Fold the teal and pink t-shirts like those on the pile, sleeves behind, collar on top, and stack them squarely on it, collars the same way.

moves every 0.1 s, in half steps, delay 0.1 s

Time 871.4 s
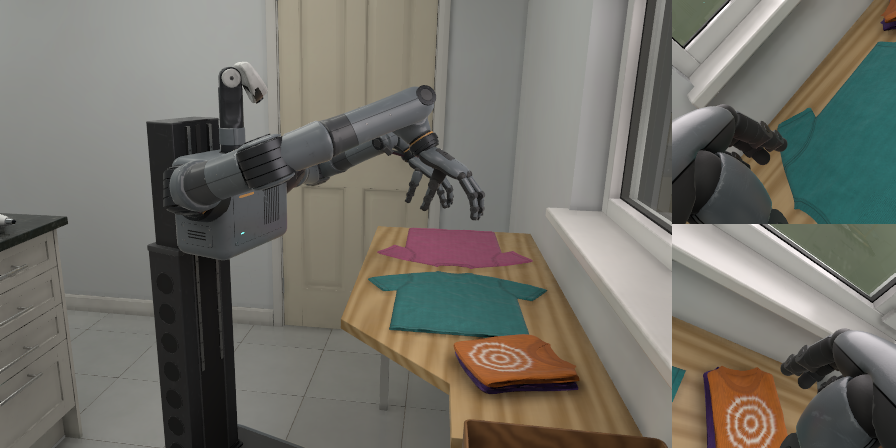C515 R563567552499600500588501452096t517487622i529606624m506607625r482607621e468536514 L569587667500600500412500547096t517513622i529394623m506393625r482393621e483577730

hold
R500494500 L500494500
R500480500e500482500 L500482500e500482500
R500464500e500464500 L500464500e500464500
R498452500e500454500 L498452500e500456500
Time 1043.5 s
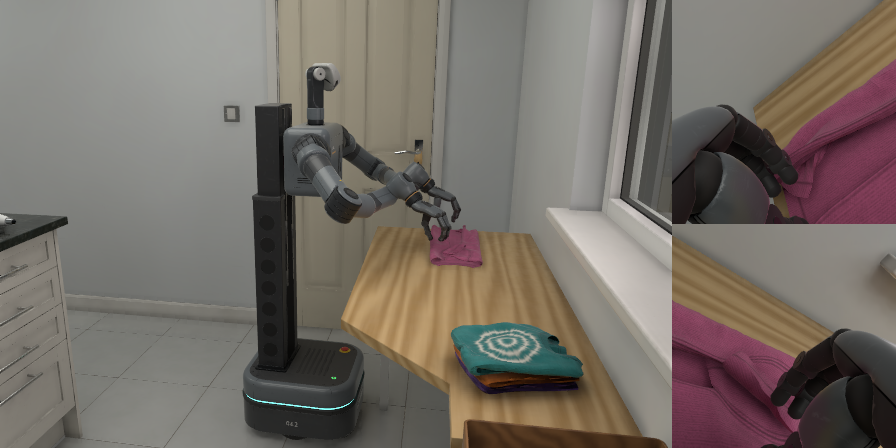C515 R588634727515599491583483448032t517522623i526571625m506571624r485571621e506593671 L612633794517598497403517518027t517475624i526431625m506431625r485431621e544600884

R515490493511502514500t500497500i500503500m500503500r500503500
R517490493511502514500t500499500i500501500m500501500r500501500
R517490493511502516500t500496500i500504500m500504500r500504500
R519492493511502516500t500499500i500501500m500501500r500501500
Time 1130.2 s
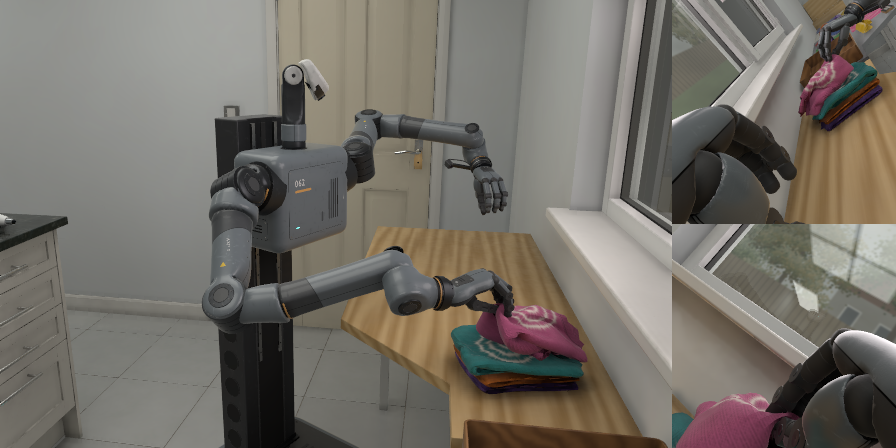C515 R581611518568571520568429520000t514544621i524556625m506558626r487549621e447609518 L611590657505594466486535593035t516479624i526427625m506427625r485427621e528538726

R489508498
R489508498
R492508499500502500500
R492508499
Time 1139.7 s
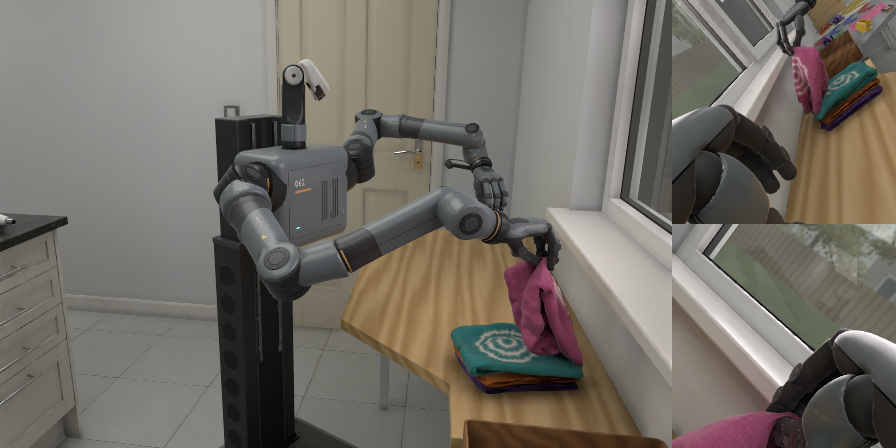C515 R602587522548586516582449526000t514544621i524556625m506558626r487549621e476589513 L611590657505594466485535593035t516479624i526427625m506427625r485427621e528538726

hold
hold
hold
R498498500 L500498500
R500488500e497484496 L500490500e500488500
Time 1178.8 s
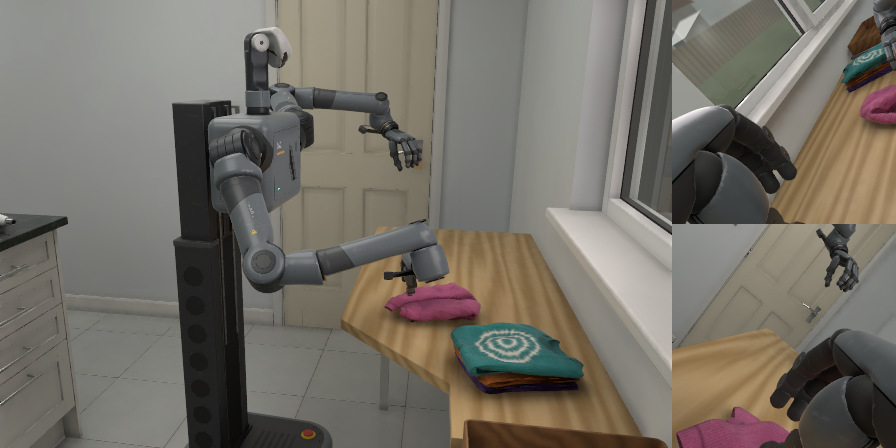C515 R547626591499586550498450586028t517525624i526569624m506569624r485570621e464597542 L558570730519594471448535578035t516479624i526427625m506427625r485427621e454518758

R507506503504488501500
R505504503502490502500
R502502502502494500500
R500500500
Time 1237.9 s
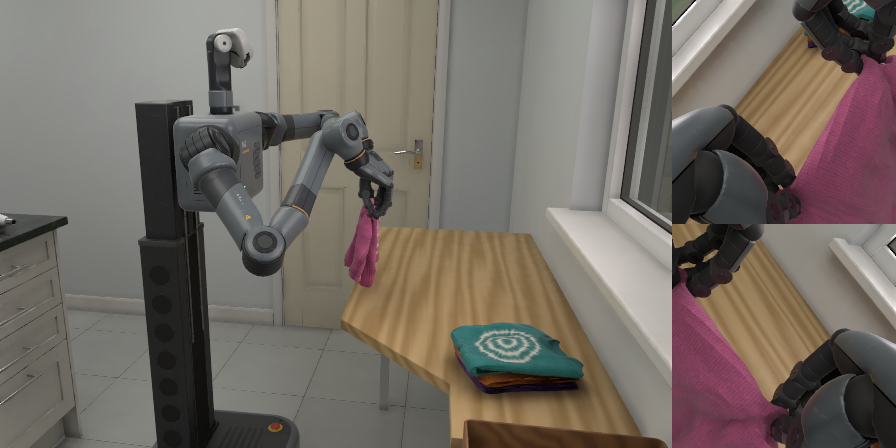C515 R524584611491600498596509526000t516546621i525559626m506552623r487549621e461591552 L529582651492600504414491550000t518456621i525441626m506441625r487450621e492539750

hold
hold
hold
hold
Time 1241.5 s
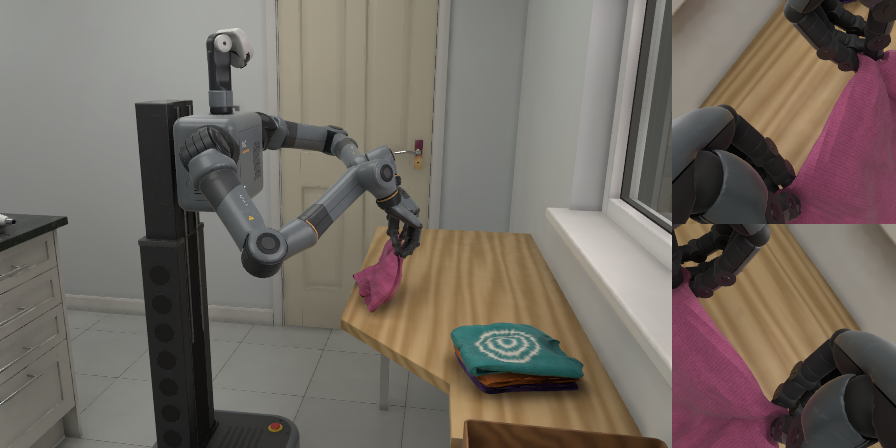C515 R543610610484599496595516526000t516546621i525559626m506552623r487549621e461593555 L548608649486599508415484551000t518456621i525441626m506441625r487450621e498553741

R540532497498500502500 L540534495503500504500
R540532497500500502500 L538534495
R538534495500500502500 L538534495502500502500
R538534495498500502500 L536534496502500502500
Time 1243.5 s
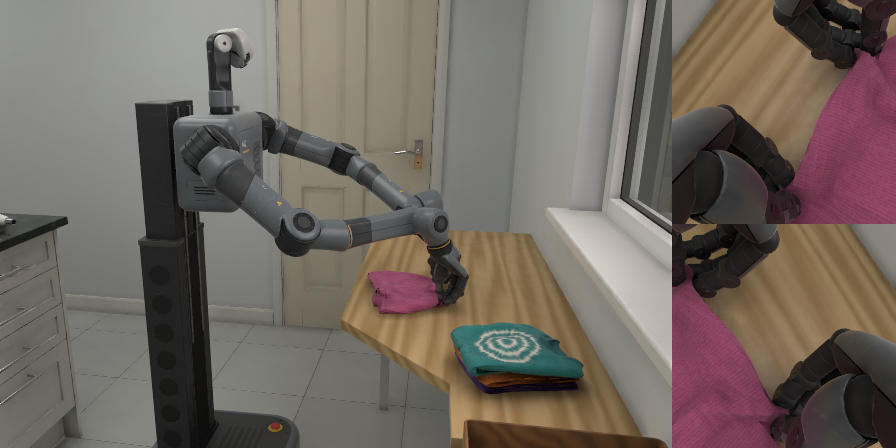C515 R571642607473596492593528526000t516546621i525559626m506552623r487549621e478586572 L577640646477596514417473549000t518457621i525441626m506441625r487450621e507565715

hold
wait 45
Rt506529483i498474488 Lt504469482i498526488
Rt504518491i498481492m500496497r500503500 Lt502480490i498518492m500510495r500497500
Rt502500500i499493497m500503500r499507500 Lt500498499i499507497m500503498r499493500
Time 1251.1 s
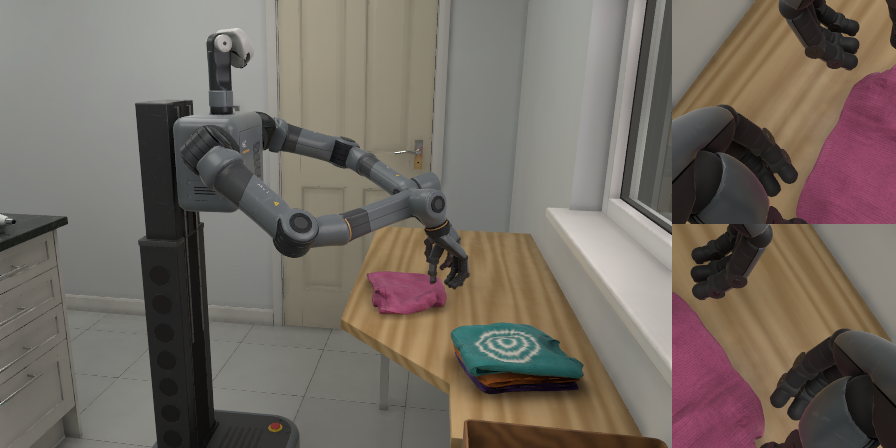C515 R570628607478597494594523525029t517524624i526569625m506570624r485570621e477585568 L575625647480597512416477550029t516476623i526430625m506430624r485430621e507560721

R466474492502500489500 L470474515494500491500
R466488492503500491500 L468486514495500493500e482490546
R462498494505500491500 L466496514495500493500
R459500495504502489500e454520469 L462500515494498491500
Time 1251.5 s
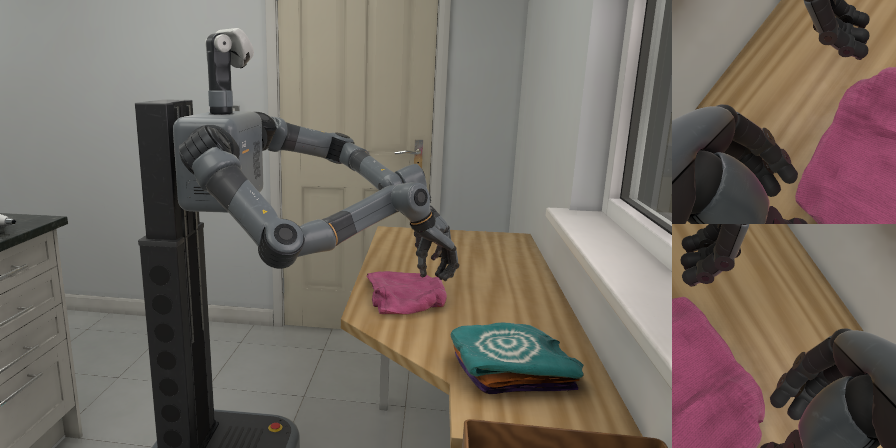C515 R563623605486599496596515526030t517524624i526569625m506570624r485570621e469590561 L569621650487599508415485551029t516476623i526430625m506430624r485430621e503558731

R454500494502502489500 L456502516492498491500
R450500494502502489500 L452500516492498491500
R448502495502502489500 L450500517494496491500
R444502495502502489500 L448500517494496491500
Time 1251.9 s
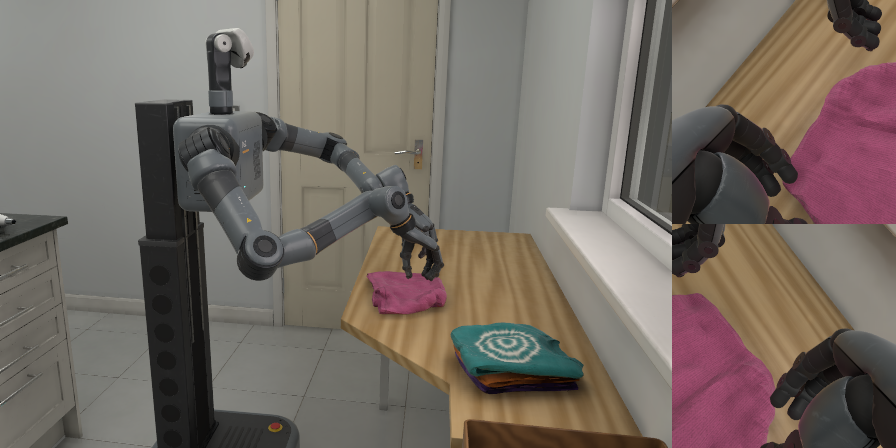C515 R553623604494600498597506524030t517524624i526569625m506570624r485570621e458594554 L559621653495600503413494550029t516476623i526430625m506430624r485430621e497559741

R442502496504504489500 L444500516494496491500
R442502496502504489500 L442500516494496491500
R443502498502504489500 L444502516494496491500
R443504498502504489500 L446504515494496491500e465502532
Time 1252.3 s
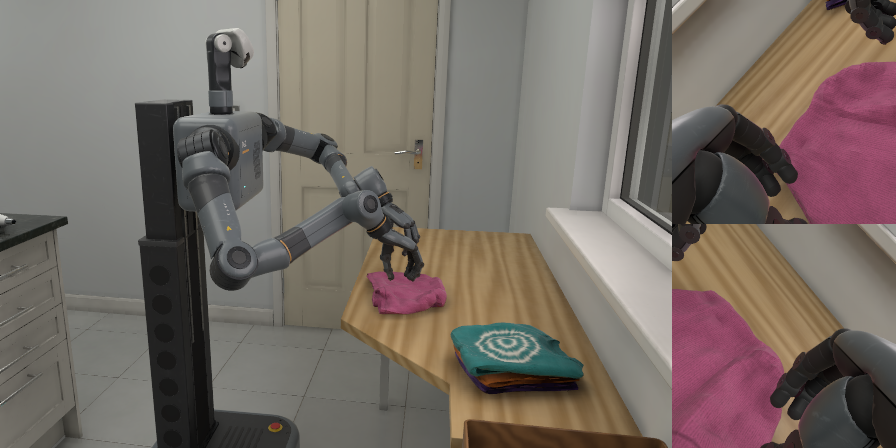C515 R540623603503600500598497522030t517524624i526569625m506570624r485570621e444599550 L547621657503600499412503547029t516476623i526430625m506430624r485430621e488561750

R445504497503504491500 L446504515495496493500
R447504497501504492500 L447502513495496493500
R449504497501504492500 L451502512497496492500
R453504498501504492500 L455504512497496492500
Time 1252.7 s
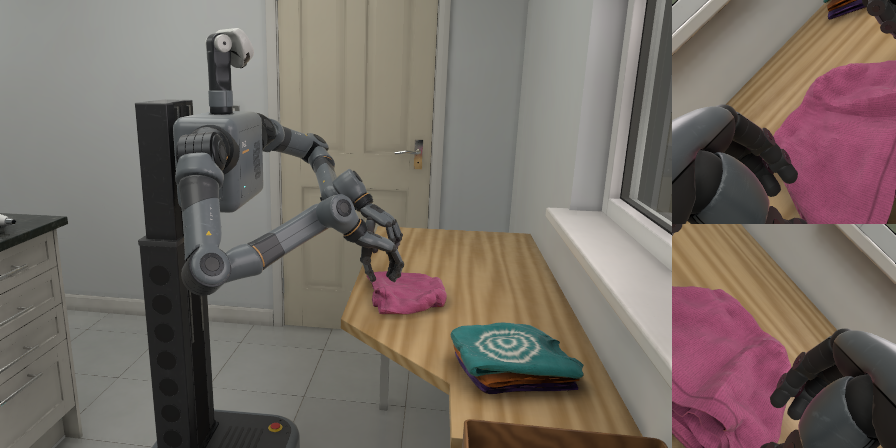C515 R529624602511599502598489519030t517524624i526569625m506570624r485570621e429601548 L536622659510599495411511544029t516476623i526430625m506430624r485430621e480562757

R459504499503502493500 L459504509497496494500
R463506498501502494500 L463504508497496496500
R471504499 L473502507497498496500
R484502501500502498500 L487500504
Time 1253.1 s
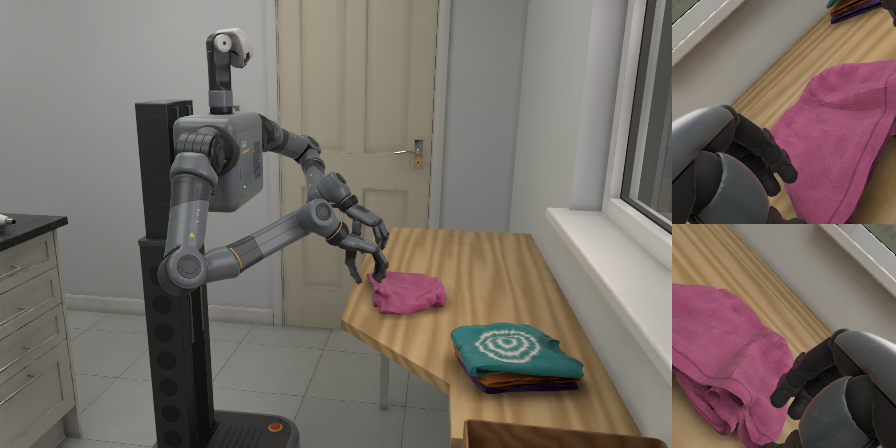C515 R520625602516599503597483516030t517524624i526569625m506570624r485570621e417601547 L527623661515599493410516541029t516476623i526430625m506430624r485430621e474564760

hold
L500502500
hold
L500500500
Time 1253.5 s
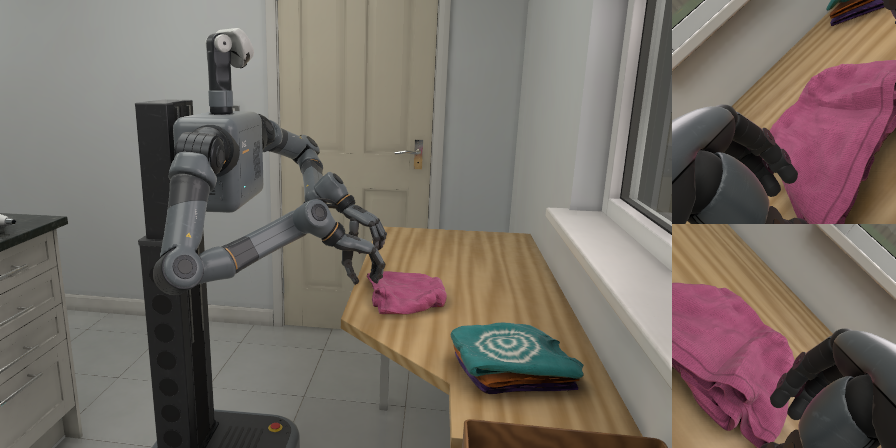C515 R519625602517599502597483516030t517524624i526569625m506570624r485570621e414601547 L526623661515599493410517541029t516476623i526430625m506430624r485430621e472564761

R500500500
R506502497500502502500 L502502500500496500500
R510502496500504502500 L502506498502494502500
R512504498500504502500m500499500r500499500 L502506498502494502500
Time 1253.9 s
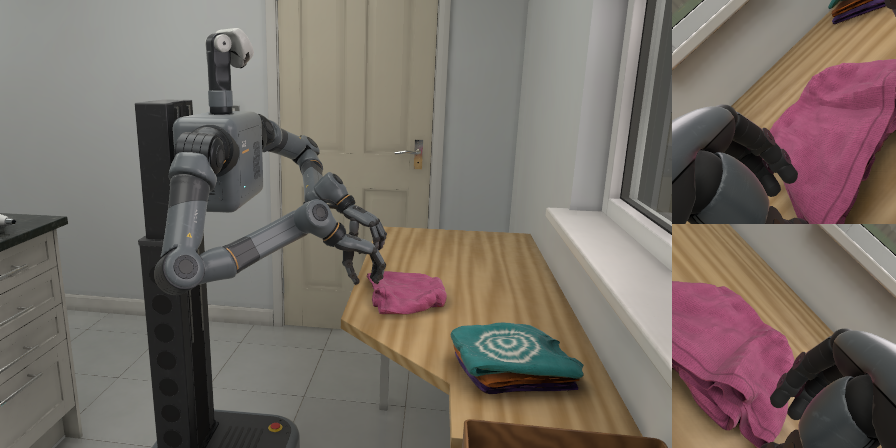C515 R519625601516599502598484515030t517524624i526569625m506570624r485570621e415601547 L526623661515599493410516540029t516476623i526430625m506430624r485430621e472564761

R510506498500504502500 L502506500500496502500
R510504496500504502500 L500506500501496504500
R510504496500504502500 L500506498503494504500
R510504498499504504500t500501500 L502506498502494502500i500501500m500501500r500501500e509504494
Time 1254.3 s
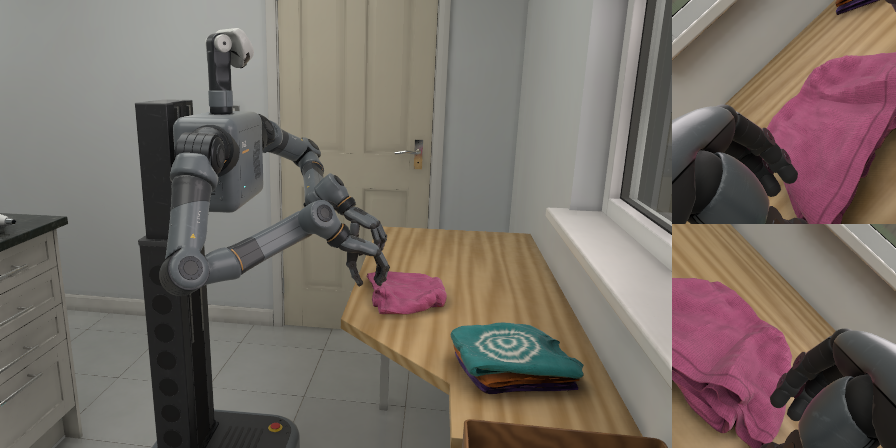C515 R522626601515599502598485512029t517524624i526569625m506569624r485569621e417602549 L526624661513599495408514536029t516476623i526430625m506430624r485430621e473566760

R510506498499504504500 L502506498500496502500
R510506496500504502500 L502508500500496502500
R508506497 L502508500500496502500
R508506497500504502500 L500506500500496502500
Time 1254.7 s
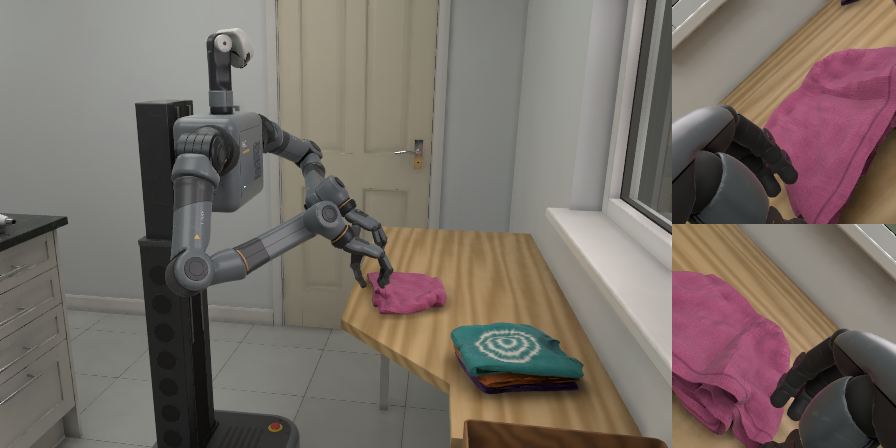C515 R524628600512599501599487509028t517524624i526569625m506569624r485569621e420603550 L527626661512599496406512533028t516476623i526431625m506431624r485431621e475567758

R510508498 L500506498500496502500
R510508498500504502500i500499500 L502508498502494502500
R508508497 L502510500t500499500
R508506497498502502500 L502508500500496502500
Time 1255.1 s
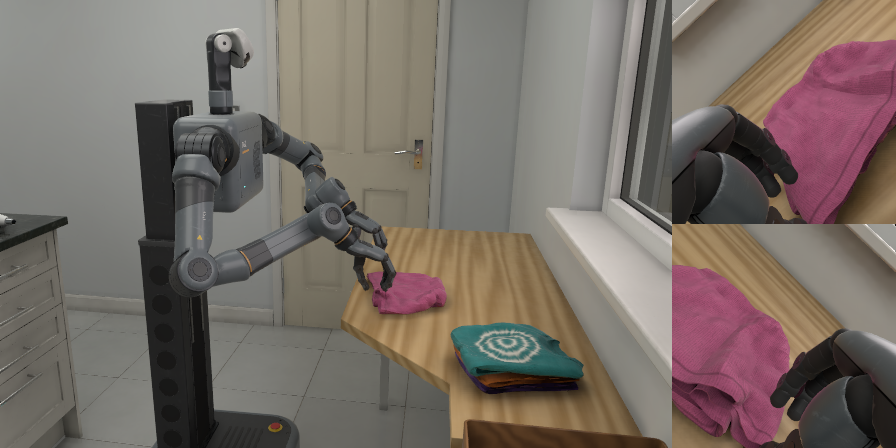C515 R526629600511599501599489506028t517525624i526569625m506569624r485569621e422604551 L527628661511599497405511530028t516476623i526431625m506431624r485431621e476569757

R506506499500502502500 L500508500
R506508499500504502500 L502508500500498502500
R508510497 L502510500500496502500
R508510499500502500500 L502510500
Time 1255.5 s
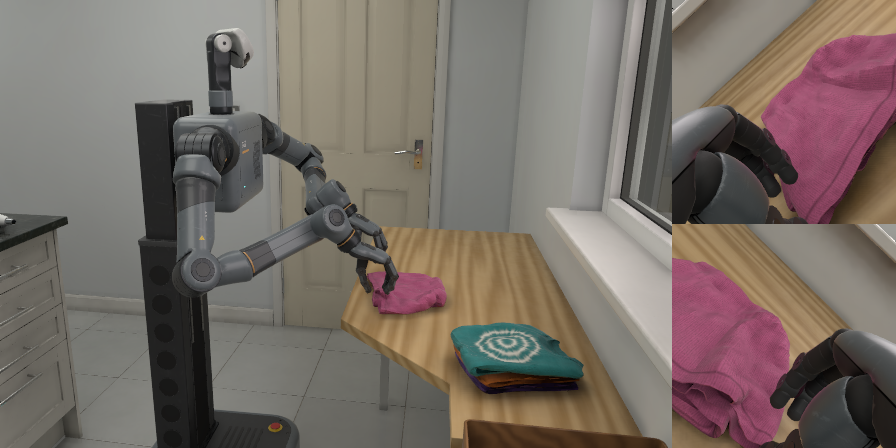C515 R527631599509600501599491504028t517525624i525569625m506569624r485569621e423604552 L527630661509600497404510528027t516475623i526431625m506431624r485431621e476571756

R504510499500502500500 L500510498500498500500
R504510499 L500510498
R504510499 L500510500
R504510499500502502500 L500510500500498500500
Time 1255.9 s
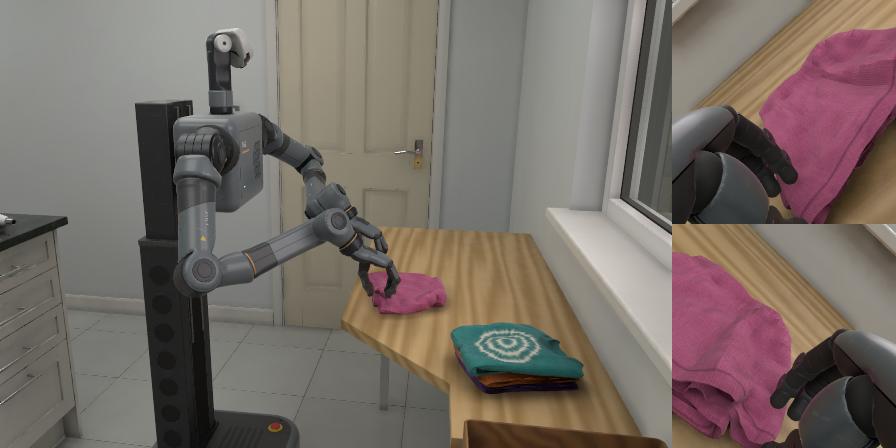C515 R528633599509600501600491503028t517525624i525569625m506569624r485569621e424605552 L528632661509600498404509526027t516475623i526431625m506431624r485431621e476572755

R504510497 L500510500
R504510499 L500510500
R502510500 L500510500
R500510500 L500510500
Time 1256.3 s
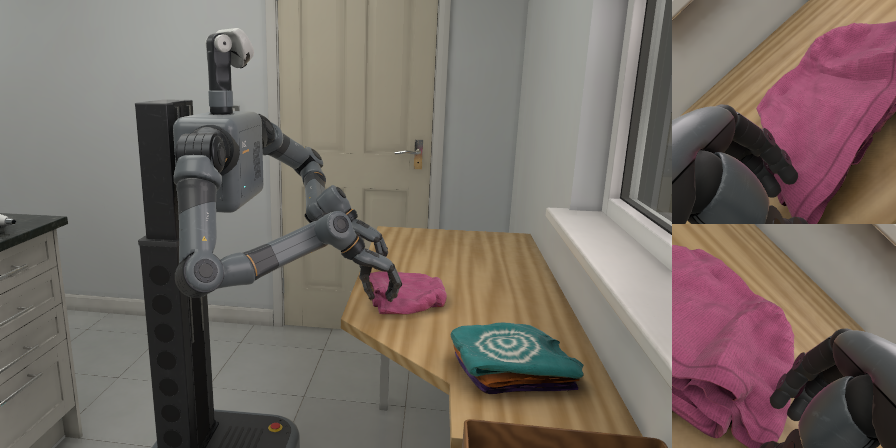C515 R529636599508600501600492502028t517525624i525569625m506569624r485569621e424605553 L528634661509600498404509525027t516475623i526431625m506431624r485431621e475574754

R500512500 L500510500
R502512500 L500510500
R502512500 L500510500
R500510500 L500510500
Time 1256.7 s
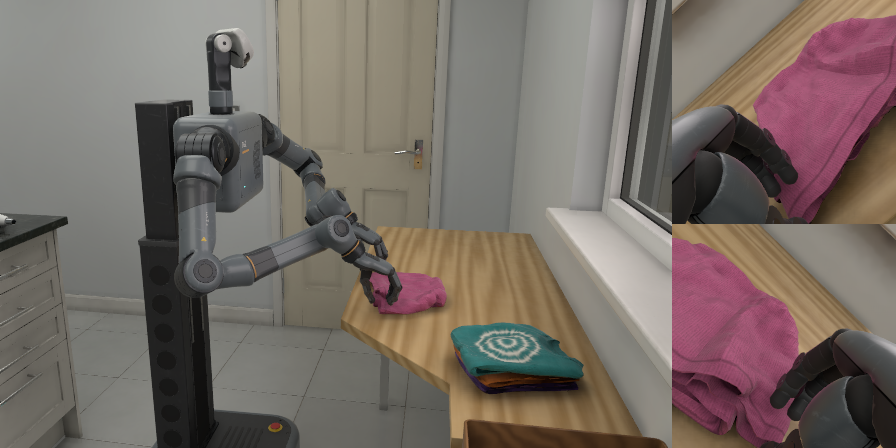C515 R529638599508600501600492502028t517525624i525569625m506569624r485569621e424606553 L528637661509600498404509525027t516475623i526431625m506431624r485431621e475575754

R500510500 L500510500
R500512500 L500510500
R500512500 L500510500
R500512500 L500510500
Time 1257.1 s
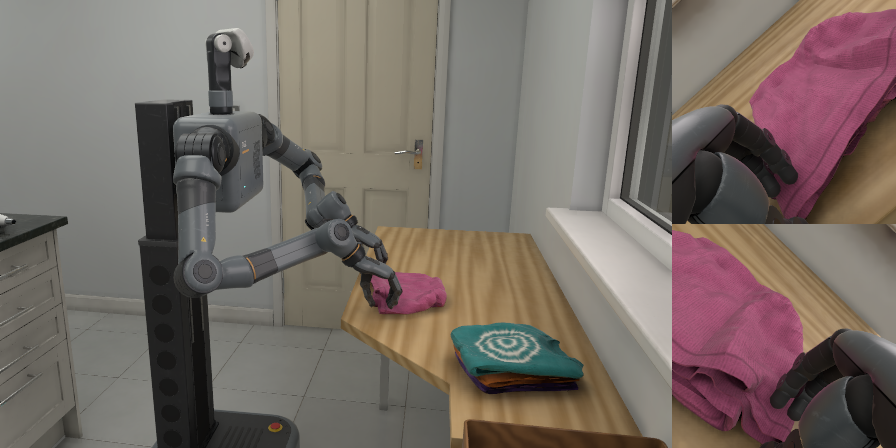C515 R530641599508600501600492502028t517525624i525569625m506569624r485569621e423606554 L528639661509600498404509525027t516475623i526431625m506431624r485431621e475576754

R500512500 L502510500e506498497
R500510500 L502508500
R500508500 L500506500
L498504500500500502500
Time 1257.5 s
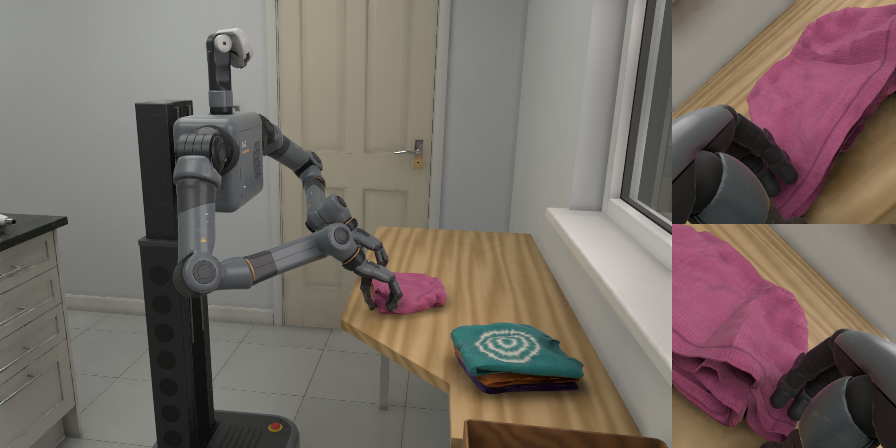C515 R530643599508600501600492502028t517525624i525569625m506569624r485569621e423606554 L528641661509600498404510525027t516475623i526431625m506431624r485431621e475576753

R500500500
hold
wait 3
R500498500
hold
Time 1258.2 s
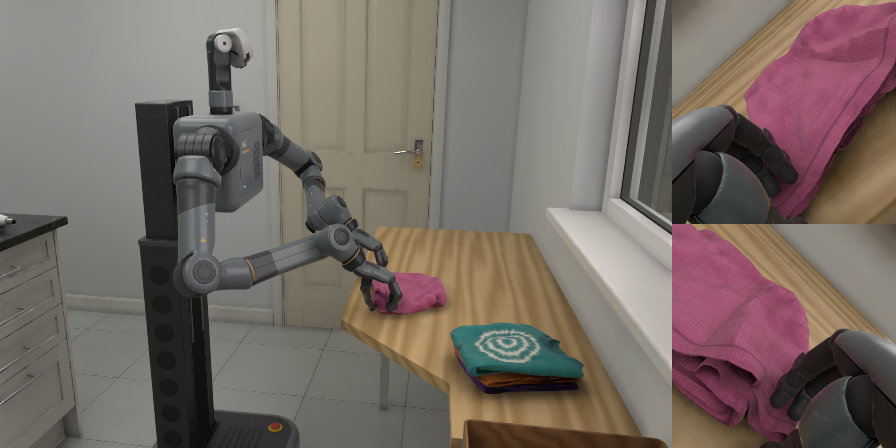C515 R530643599508600501600492502028t517525624i525569625m506569624r485569621e423606554 L528641661508600498404509525027t516475623i526431625m506431624r485431621e475576753

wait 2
R500502500
R500504500 L500504498
R500506500 L500506498
R500506500 L500506500
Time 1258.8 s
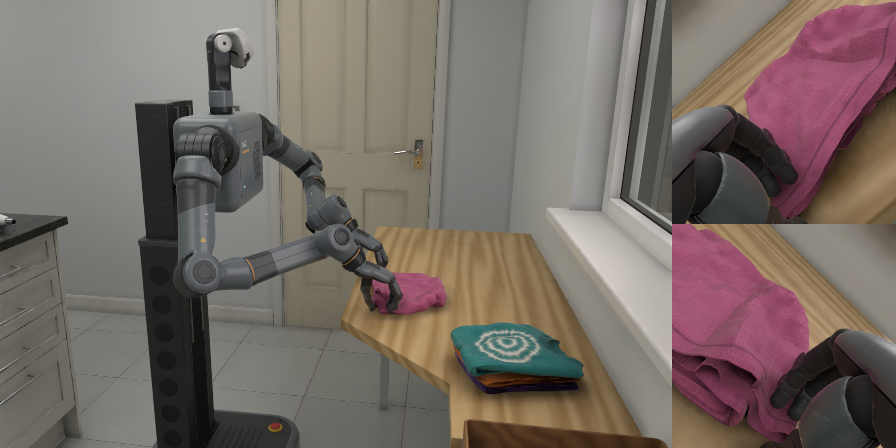C515 R530643599508600501600492502028t517525624i525569625m506569624r485569621e423606554 L528641661508600498404509525027t516475623i526431625m506431624r485431621e475576753

R500504500
R500506502 L500504500
R502506500
R502508500 L500504500
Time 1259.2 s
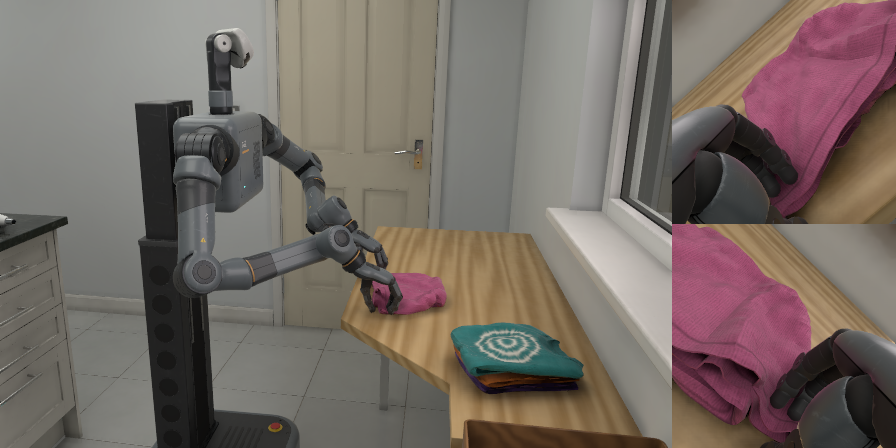C515 R530644599509600501600491502028t516524624i525569625m506569624r485569621e423606555 L528642660509600498404509525027t516475623i526431625m506431624r485431621e475577753

Rt501501500 L502506500
R500506500 L502506500
L502504500
L502506502
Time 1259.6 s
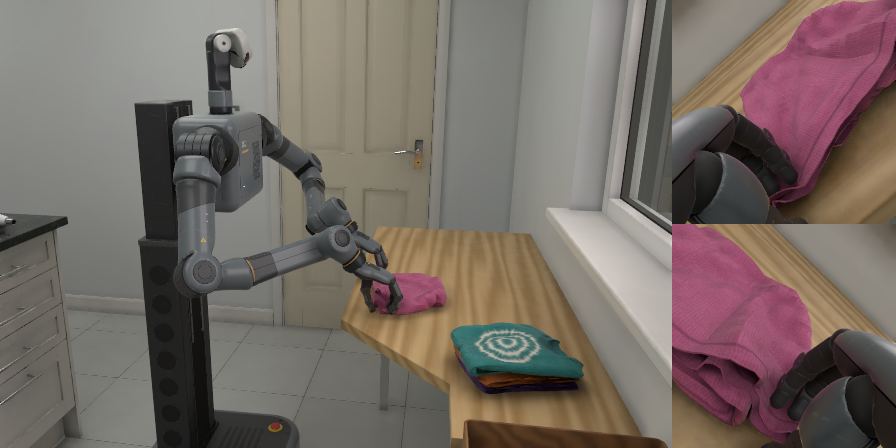C515 R530644599508600501600492502028t516524624i525568625m506569624r485569621e423606555 L528643660509600498404509526027t516475623i526431625m506432624r485431621e475577753

Rt502501500 Lt501500500
R500508500 Lm500500501
Rt502501500
hold
Rt502501500 Lm500499500
Lt501500501
Rt502502500i500499500r500498500 Li500501500m500501500r500501500
R502508500t501502500r500495500 L502504500t501497500i500502500r501506500
R504506499t501510498i500495499m500498500r500495500 Lt501487497i499508498m500505499r501507500
Rt502521494i499489497m500494498r500496500 L504506499t502476492i499513496m500508497
R504506499t504531489i499484495m500491497 L506504499t503469487i499518494m500510496r500504500
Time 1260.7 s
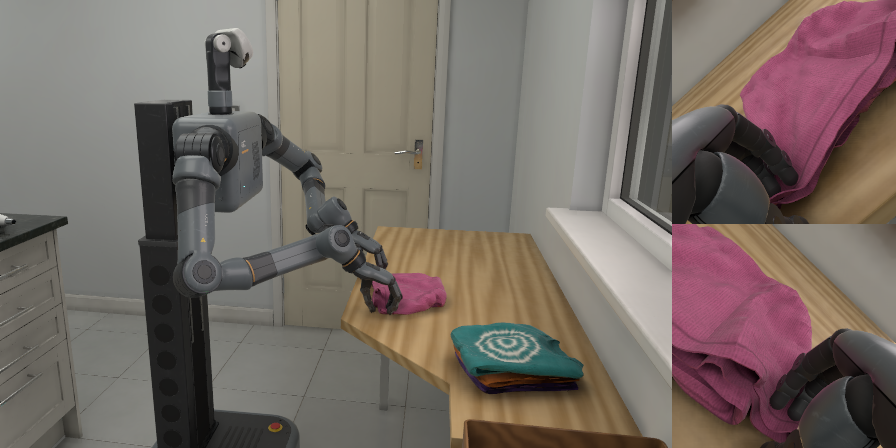C515 R530644599508600501600492502025t517526623i525567624m506569624r486565621e423606555 L528643660508600498404509526022t517472623i525434624m506433625r486435621e475577752

Rt503526489i499485495m500491497r500498500 Lt503477490m500509498
R502500502t503523488i499485494m500491497r500497500 L502502500t503479489i499514495m500508498r500503500
R502502502m500492498r500496500 Li499515494m500508498
R502504500i499484494m500493498r500496500 L502504500t504479489i499517494m500508497r500503500
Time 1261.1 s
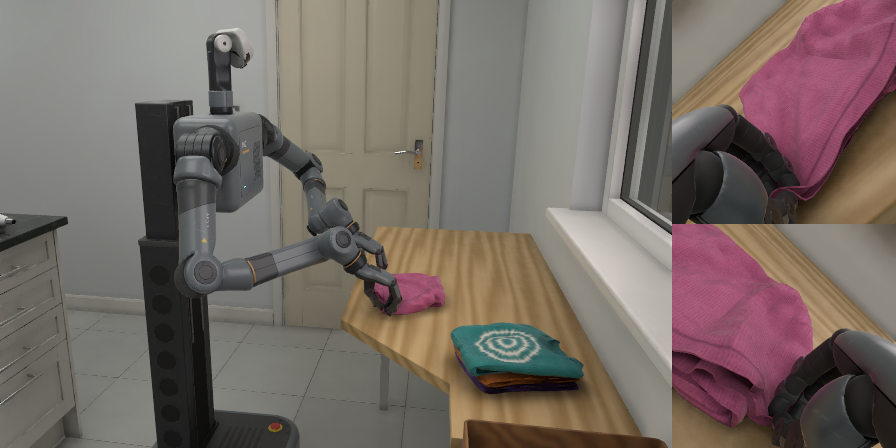C515 R531645599508600501600492502000t518549617i525558622m506561622r486563621e423607555 L529643660509600498404509525000t518454618i525442622m506441622r486439621e475577752

R504504499t504515492i499485494m500492498r500496500 L504504499t504479489i499518493m500509497r500503500
R504506499t504516492m500491498 Lt504478488r500503500
Rt504517491i499484493m500491497r500497500 L502504500t505477488i498519492m500510497r500503500
R502506500t504518491i499483493m500491497 L504506499r500503500
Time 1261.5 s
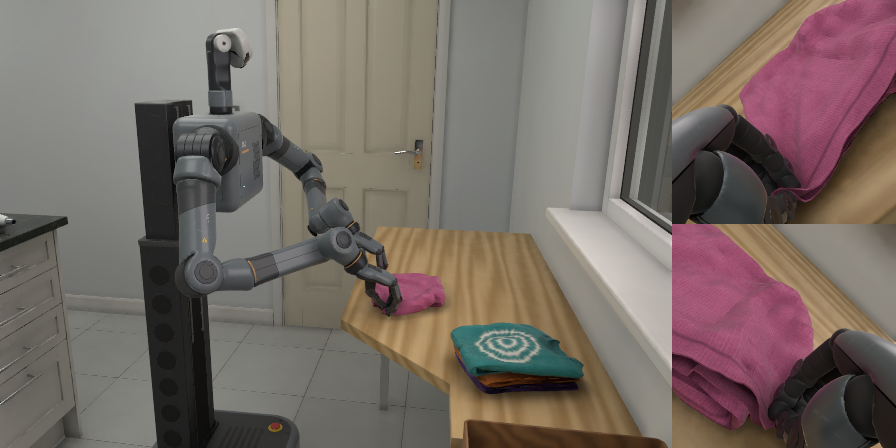C515 R531645599509600501600491502000t517551616i524555622m506559623r486558621e424607555 L530643660509600498404509525000t517454618i525442623m506442623r487443621e476578752

R504506499t504518490m500490497r500498500 L506506499t505476487
Rm500490496r500498500 Li498520491m500510496r500502500
R504508499t505519489i499482492m500489496r500498500 Lt505475486
Rt505520489r500498500 Lr500501500
